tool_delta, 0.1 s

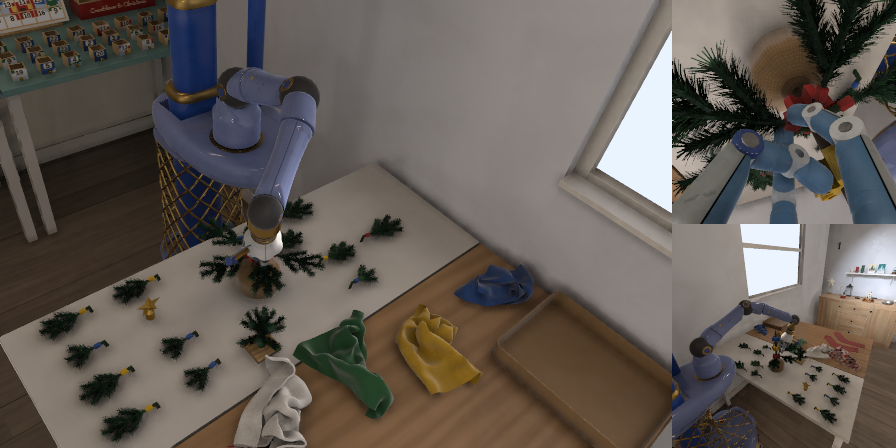R -48 1063 981, -2 94 35, -22 -35 91, 18, tips 0 27 99, 11 5 148, -10 6 148. Base. Camera 1211, 9 68 72, 99 -13 0

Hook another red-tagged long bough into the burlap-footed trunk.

R499500503498503501486t500501503i486501495m514501493
